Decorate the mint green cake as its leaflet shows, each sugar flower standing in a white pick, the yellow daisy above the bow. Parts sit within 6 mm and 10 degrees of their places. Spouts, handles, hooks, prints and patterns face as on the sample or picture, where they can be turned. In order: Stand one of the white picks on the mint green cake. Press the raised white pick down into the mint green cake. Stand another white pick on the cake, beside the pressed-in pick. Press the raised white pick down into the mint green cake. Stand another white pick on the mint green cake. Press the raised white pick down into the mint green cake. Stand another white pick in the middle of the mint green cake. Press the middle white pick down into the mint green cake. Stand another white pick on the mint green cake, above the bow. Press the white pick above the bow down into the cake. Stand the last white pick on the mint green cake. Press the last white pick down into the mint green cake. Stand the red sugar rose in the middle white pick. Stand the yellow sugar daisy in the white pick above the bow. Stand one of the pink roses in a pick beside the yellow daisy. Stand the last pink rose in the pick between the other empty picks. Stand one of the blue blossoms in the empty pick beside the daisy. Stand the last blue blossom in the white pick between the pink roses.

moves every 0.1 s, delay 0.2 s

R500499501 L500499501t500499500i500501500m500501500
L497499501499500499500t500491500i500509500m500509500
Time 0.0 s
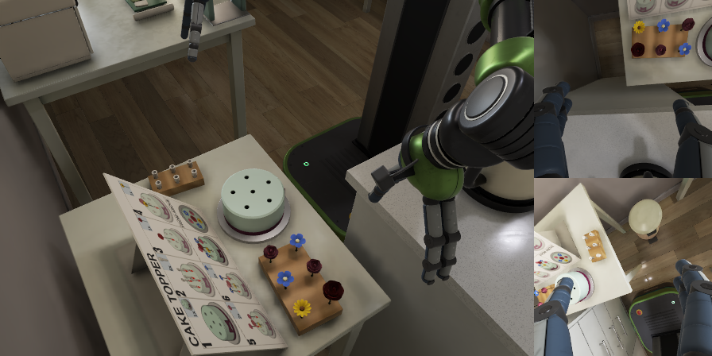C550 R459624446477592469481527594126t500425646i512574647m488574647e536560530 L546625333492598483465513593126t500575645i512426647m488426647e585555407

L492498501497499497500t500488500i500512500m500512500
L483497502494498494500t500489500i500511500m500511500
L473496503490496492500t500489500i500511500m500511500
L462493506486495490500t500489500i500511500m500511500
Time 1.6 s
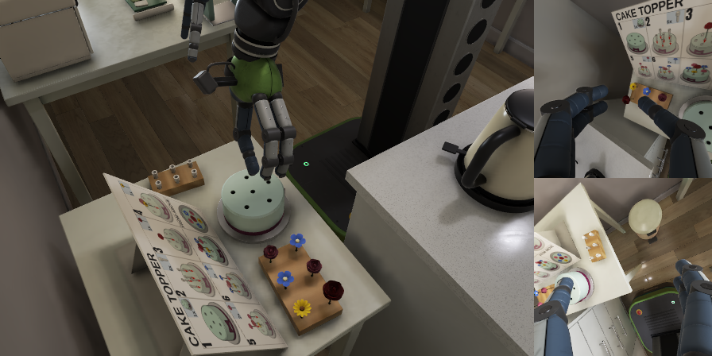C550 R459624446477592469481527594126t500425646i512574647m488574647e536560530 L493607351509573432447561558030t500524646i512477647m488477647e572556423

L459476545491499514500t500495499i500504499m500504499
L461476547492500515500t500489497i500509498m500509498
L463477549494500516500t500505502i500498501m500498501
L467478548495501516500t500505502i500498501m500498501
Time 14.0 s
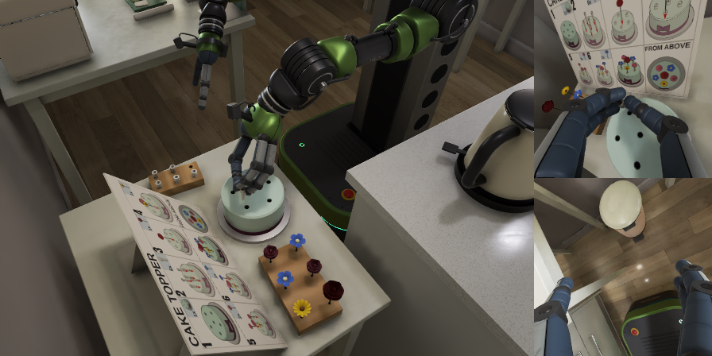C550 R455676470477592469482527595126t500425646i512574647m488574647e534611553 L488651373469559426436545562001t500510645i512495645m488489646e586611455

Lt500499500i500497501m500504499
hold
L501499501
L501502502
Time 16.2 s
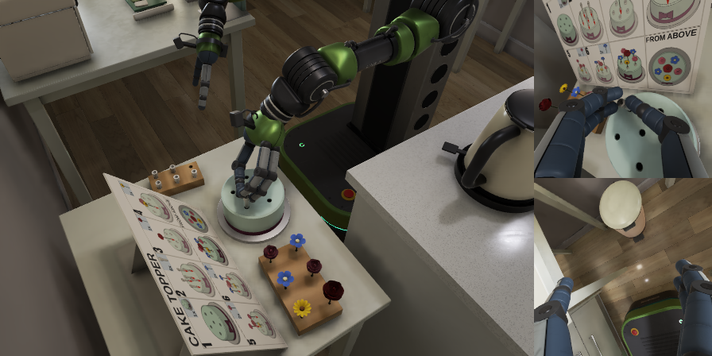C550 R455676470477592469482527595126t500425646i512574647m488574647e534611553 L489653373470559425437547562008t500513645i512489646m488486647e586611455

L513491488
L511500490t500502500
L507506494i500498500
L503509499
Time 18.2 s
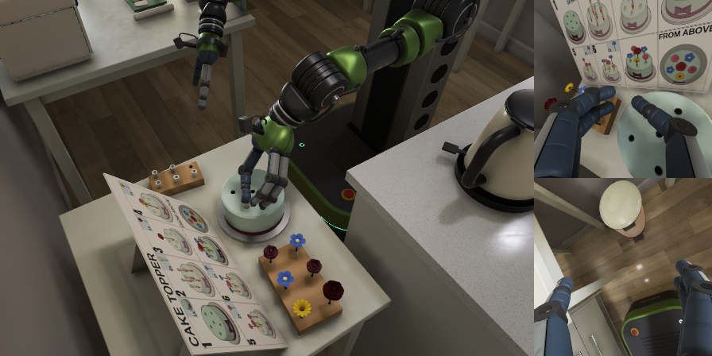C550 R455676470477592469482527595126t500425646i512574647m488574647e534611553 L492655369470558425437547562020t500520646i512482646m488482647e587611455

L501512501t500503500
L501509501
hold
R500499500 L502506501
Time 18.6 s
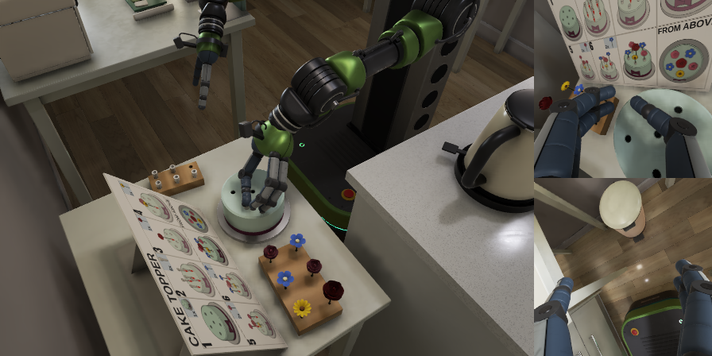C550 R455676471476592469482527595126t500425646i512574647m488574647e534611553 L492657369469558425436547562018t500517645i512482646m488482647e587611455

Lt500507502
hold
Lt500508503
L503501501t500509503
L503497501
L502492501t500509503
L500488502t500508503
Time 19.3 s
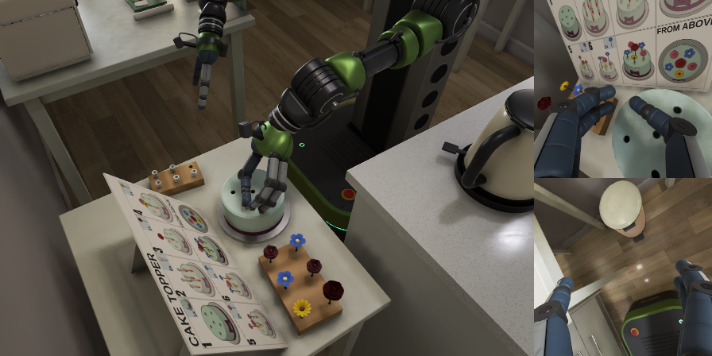C550 R455676470477592469482527595126t500425646i512574647m488574647e533611553 L492657369469558425436546562018t500518645i512482646m488482647e587611455

L493487508500502500500t500506502
L484490516500503500500t500498499
L473497526500504501500t500494498
L464504535500505501500
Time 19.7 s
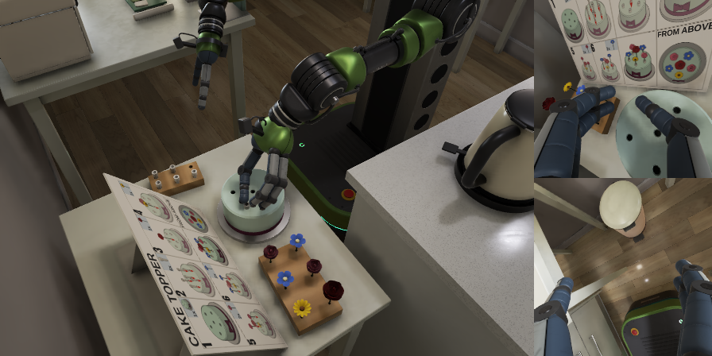C550 R455676470477592469482527595126t500425646i512574647m488574647e534611553 L491654371469559425437547563027t500526648i512482646m488482647e587611455

L459509540500506501500t500496499
L457511542501506501500
L458512542501506500500
L458512540501506501500
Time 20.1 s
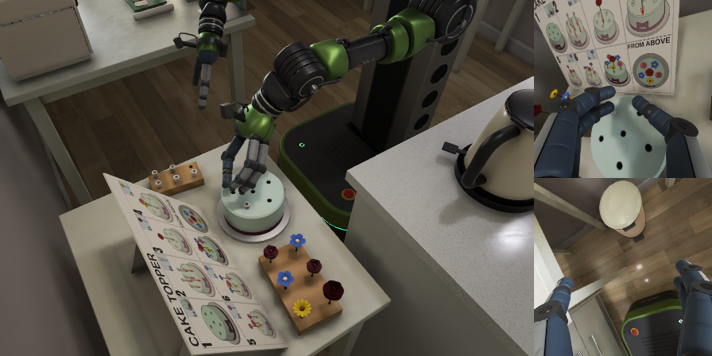C550 R455676470477592469482527595126t500425646i512574647m488574647e534611553 L479656382464558427441546566021t500520646i512482646m488482647e583611454

L461513538500505500500
L465513534500505501500
L473513527501504501500
L481511519501503501500
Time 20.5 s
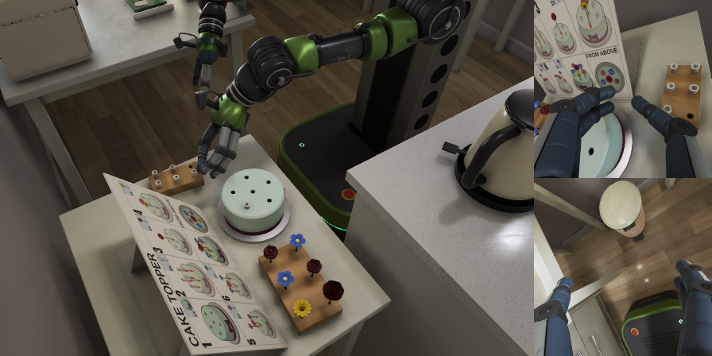C550 R455676470476592469482527595126t500425646i512574647m488574647e534611553 L465660394460559429444546569020t500520646i512482646m488482647e576610453

L490507511501502500500
hold
hold
hold
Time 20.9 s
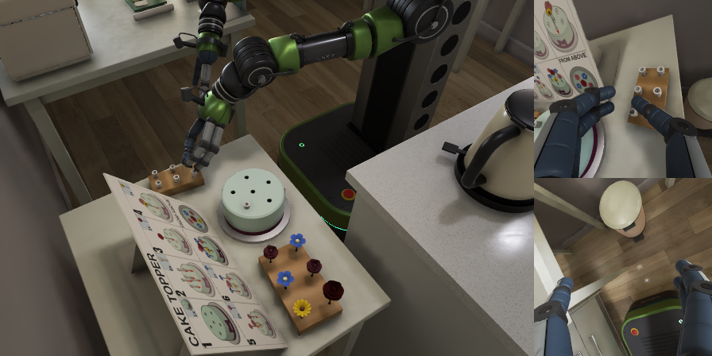C550 R455676470477592469482527595126t500425646i512574647m488574647e534611553 L458663400458559431447545571020t500520646i512482646m488482647e573609453

hold
L502508501
L502517503
L503522503
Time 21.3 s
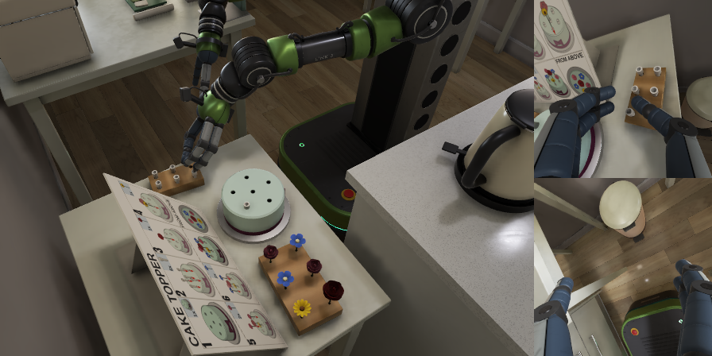C550 R455676470477592469482527595126t500425646i512574647m488574647e534611553 L458664401458559431447545572020t500520646i512482646m488482647e573609453

L502520501
L502513500
hold
hold
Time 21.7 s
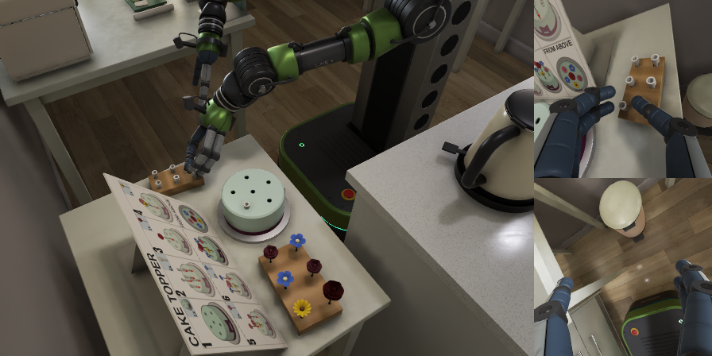C550 R455676470477592469482527595126t500425646i512574647m488574647e534611553 L459671401458559431447545572020t500520646i512482646m488482647e572609452

hold
hold
hold
Lt500496500i500504500m500505500
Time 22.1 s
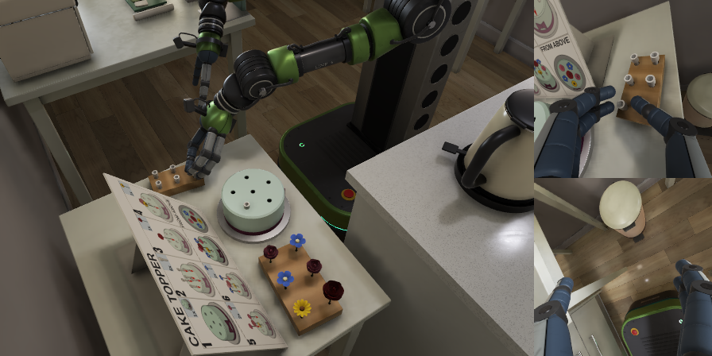C550 R455676470477592469482527595126t500425646i512574647m488574647e534611553 L459671401457559431447545572019t500519645i512482646m488482647e572609452

Lt500495500i500505500m500506500
hold
Lt500495500i500505500m500506500
Lt500498500i500502500m500501500
Lt500497499i500503499m500503499
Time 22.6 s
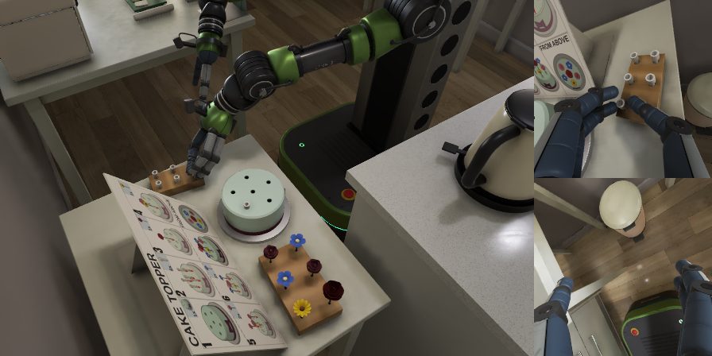C550 R455676470477592469482527595126t500425646i512574647m488574647e534611553 L459672401458559431447545572009t500514645i512487647m488488647e572609452

Lt500494497i500505498m500506497
Lt500491496i500507497m500509496
Lm500508497
L500494500i500503499
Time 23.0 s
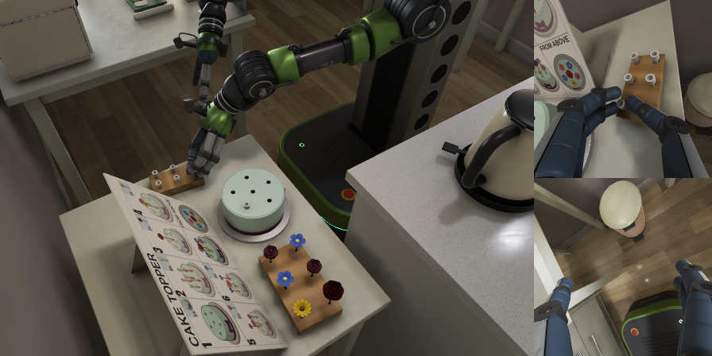C550 R455676470477592469482527595126t500425646i512574647m488574647e534611553 L459671401458559431447545572003t500510644i512492645m488489646e572609452

L500488500t500494498m500508497
L501479500m500509497
L502473500
L505468496500495501500
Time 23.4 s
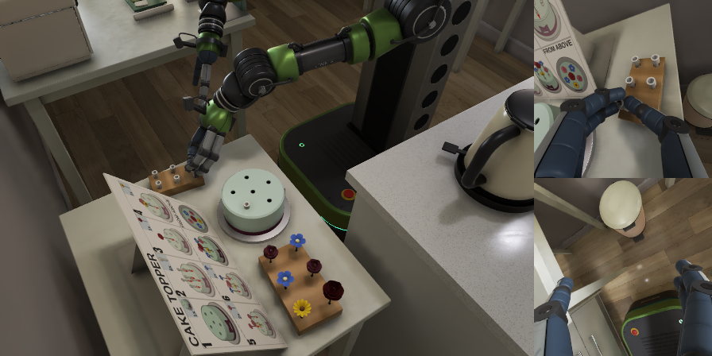C550 R455676470477592469482527595126t500425646i512574647m488574647e534611553 L459668401457559432447545572001t500509644i512494644m488489647e573609453

L510466492500489501500
L518469484500484500500
L525473476500481500500i500501500m500510496
L532479469499480500500
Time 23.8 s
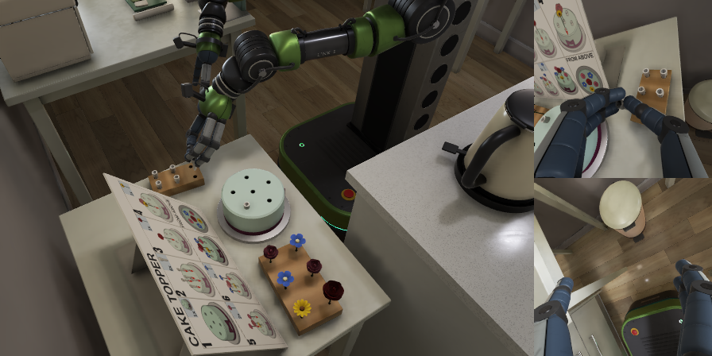C550 R455676470477592469482527595126t500425646i512574647m488574647e534611553 L462658399464559428440545567001t500509644i512494644m488489647e575610453

L536484466499480500500
L536489467499481500500
L533492469500483500500
L526497476500486500500
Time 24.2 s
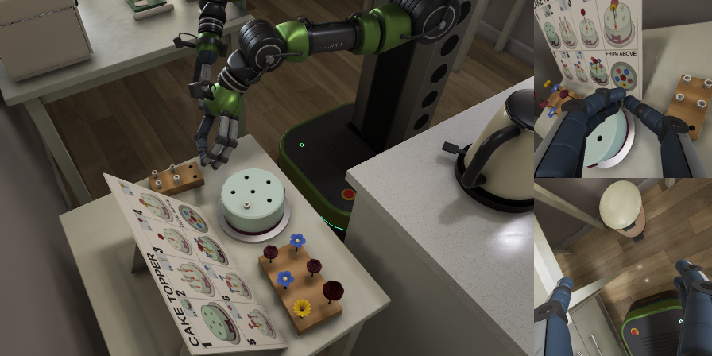C550 R455676470477592469482527595126t500425646i512574647m488574647e534611553 L473652388481559422427545552000t500509644i512495644m488489647e578610453

L518500483500489500500
L511501491
L505501496
hold
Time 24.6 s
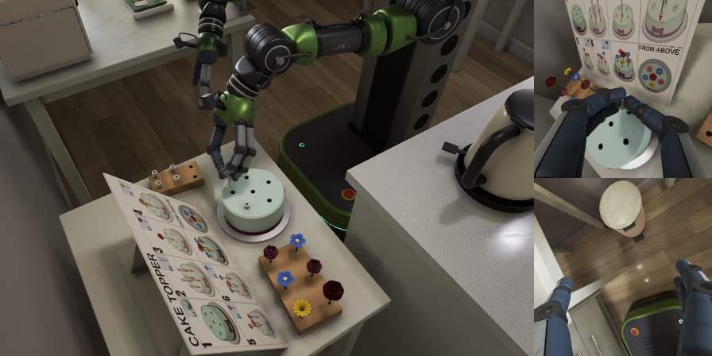C550 R455676470477592469482527595126t500425646i512574647m488574647e534611553 L480652381491559420421545541000t500509644i512495644m488489647e578610453

hold
hold
L499504501499500496500
L498509502499500493500m500511495
L498511502499500493500
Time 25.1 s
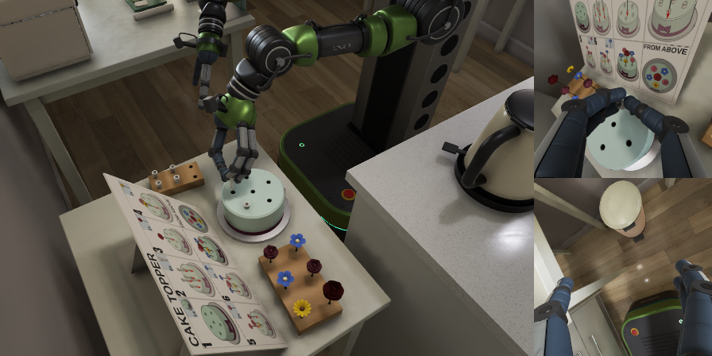C550 R455676470477592469482527595126t500425646i512574647m488574647e534611553 L481652381492559420420545541000t500509644i512495644m488489647e578610453

L500509502
L501506501
L501504501
hold
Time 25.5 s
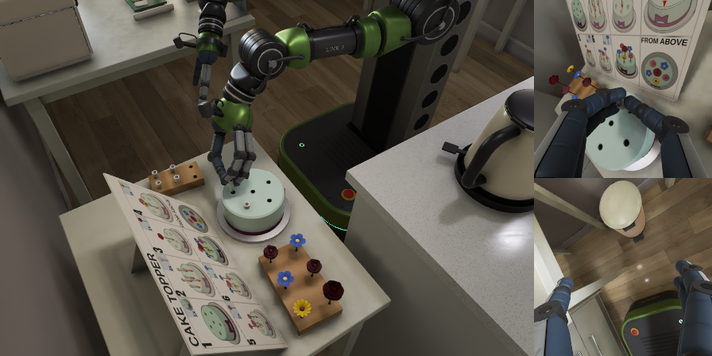C550 R455676470477592469482527595126t500425646i512574647m488574647e534611553 L480655381496559419424551540000t500509644i512495644m488489646e576610452

hold
hold
L501500500t500496499m500508497
L501499500t500499500m500503499
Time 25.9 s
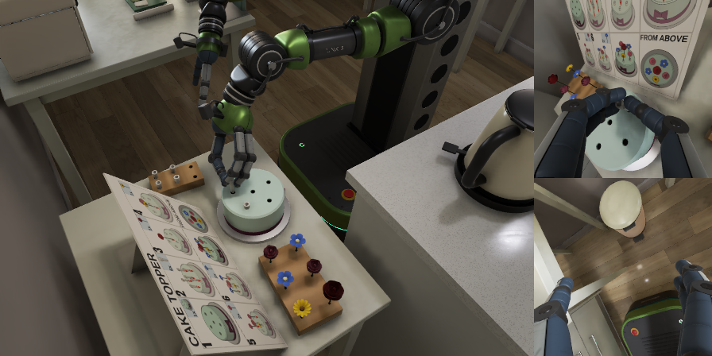C550 R455676470477592469482527595126t500425646i512574647m488574647e534611553 L480656382496558419424551540000t500509644i512495644m488489646e576610452

L501493500t500501500i500499500m500499500
L501487500t500502500i500498500m500498500
L503480499t500503500i500496501m500497500
L506478498t500504500i500495501m500496500
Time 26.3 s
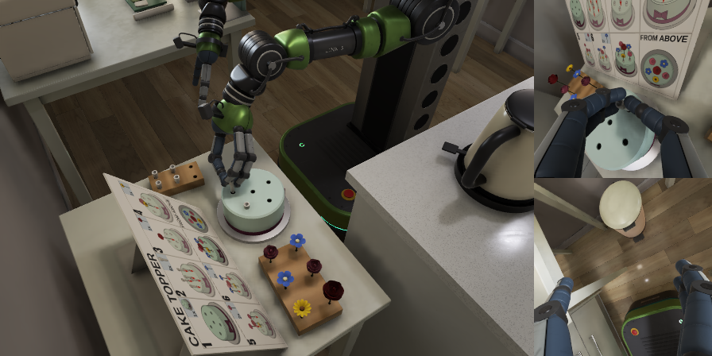C550 R455676470477592469482527595126t500425646i512574647m488574647e534611553 L480655381496559419424551540002t500511645i512495644m488488647e576610452

L513483496t500506500i500491501m500495500
L517491495i500491502
L514500495t500504501
L508506497i500495501
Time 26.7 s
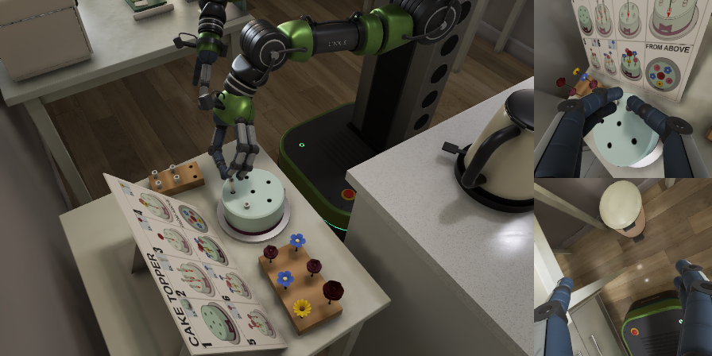C550 R455676470477592469482527595126t500425646i512574647m488574647e534611553 L483649381496559419424551540012t500516645i512489645m488484647e578610453

L503510499
L501511500t500501500
L501511500
L502512501
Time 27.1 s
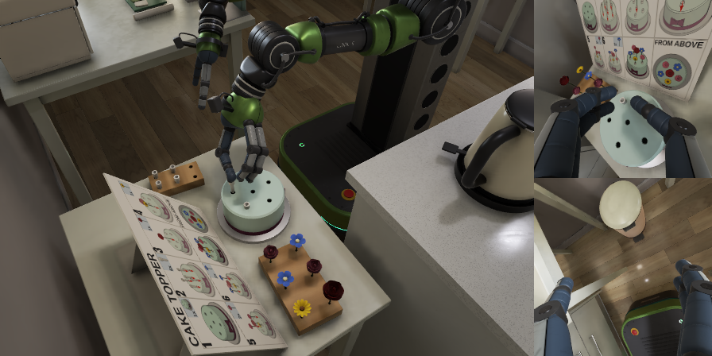C550 R455676470477592469482527595126t500425646i512574647m488574647e534611553 L485651379496559419424551540017t500517645i512483646m488482647e579611453

Lt500505501
hold
Lt500506502
Lt500506502
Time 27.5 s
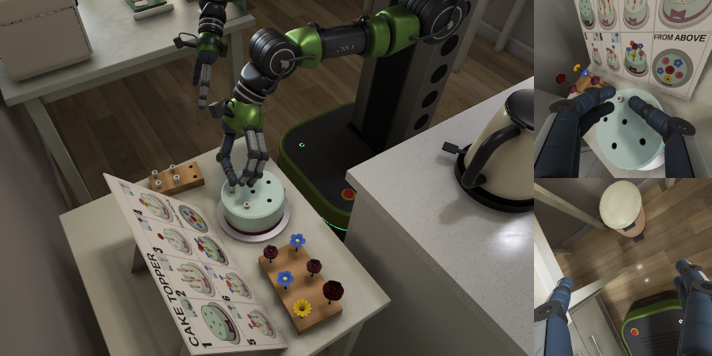C550 R455676470477592469482527595126t500425646i512574647m488574647e534611553 L486654380496558419424551540017t500516644i512482646m488482647e580611453

L500501500
Lt500505501
Lt500505501
hold
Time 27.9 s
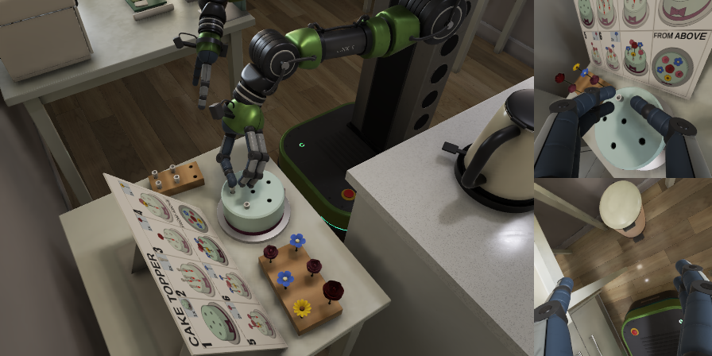C550 R455676470477592469482527595126t500425646i512574647m488574647e534611553 L485654380496558419424551540019t500519645i512482646m488482647e580611453

hold
L501505501
L501510501
L501513501
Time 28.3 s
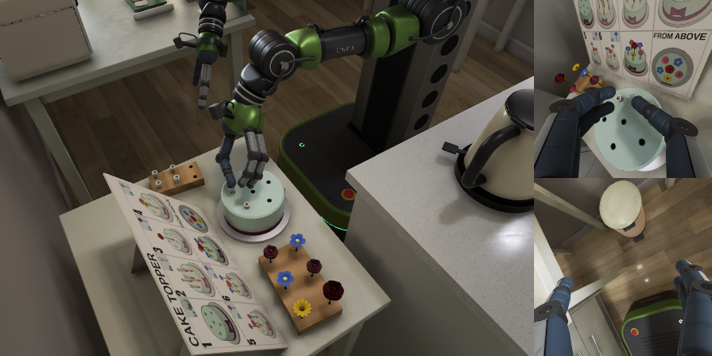C550 R455676470477592469482527595126t500425646i512574647m488574647e534611553 L485654379496558419424551540020t500520645i512482646m488482647e579611453

L501514501
L501510501
hold
Lt500506502
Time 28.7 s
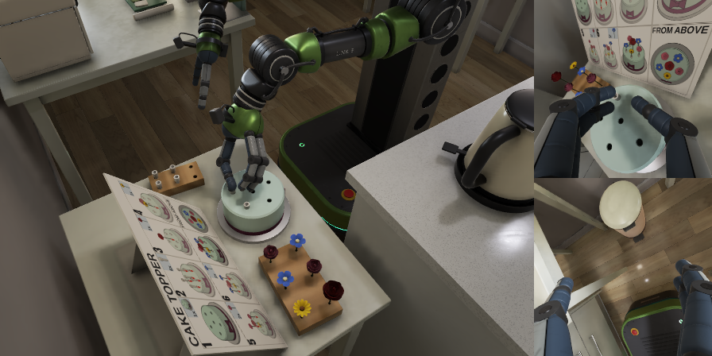C550 R455675470477592469482527595126t500425646i512574647m488574647e534611553 L485657379496558419424551540019t500518645i512482646m488482647e579610453

hold
Lt500508503
hold
L503503500t500509503
L503499500t500510503
L503494500t500510503
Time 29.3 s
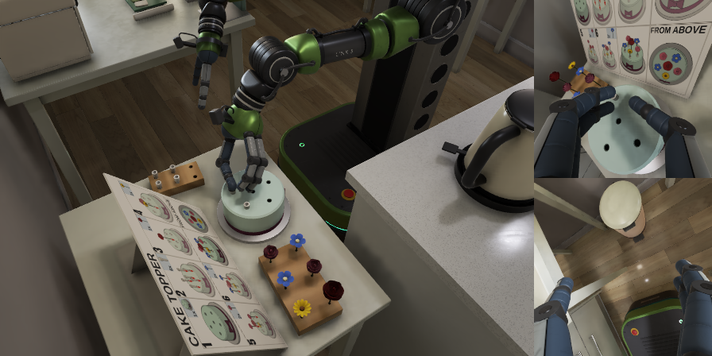C550 R455676471477592469482527595126t500425646i512574647m488574647e534611553 L485657380496558419423550540017t500517645i512482646m488482647e579611453

L502489500t500510503
L496487503
L487489509500501501500t500503501
L475494516500502501500t500495498
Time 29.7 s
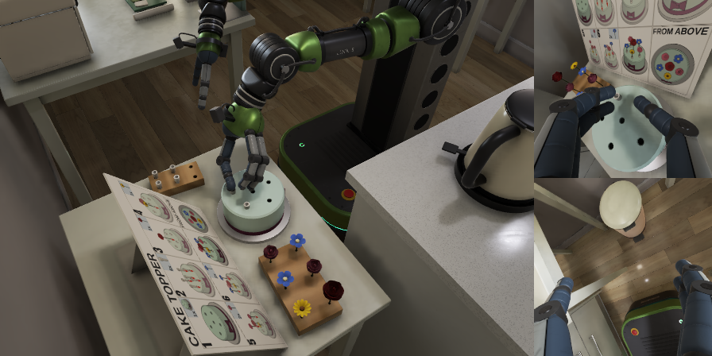C550 R455676470477592469482527595126t500425646i512574647m488574647e534611553 L485655380496559419424551540027t500526648i512482646m488482647e579611453

L464502524500503502500t500493498
L455507528500504502500
L451510531501505503500
L450512531501505503500
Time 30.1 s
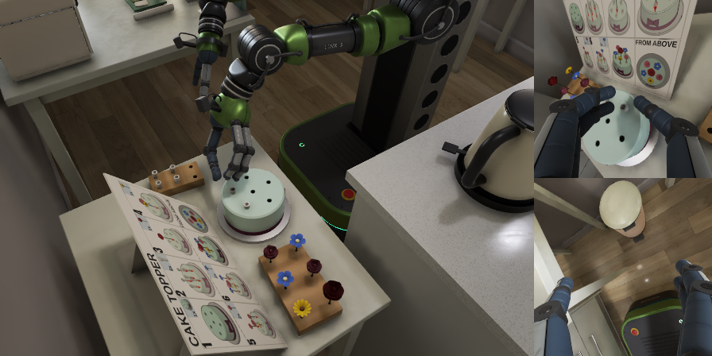C550 R455675470476592469482527595126t500425646i512574647m488574647e534611553 L475655386493558419424550542021t500521646i512482646m488482647e573610452

L451512531501505503500
L454513530500504503500
L457513528501504502500
L464513523501504502500
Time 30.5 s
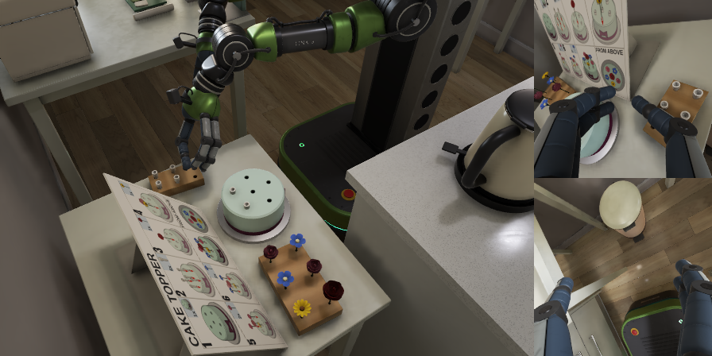C550 R455676470476592469482527595126t500425646i512574647m488574647e534611553 L458659396487558420425547546021t500520646i512482646m488482647e562607452

L473512517501503502500
L483509511
hold
hold
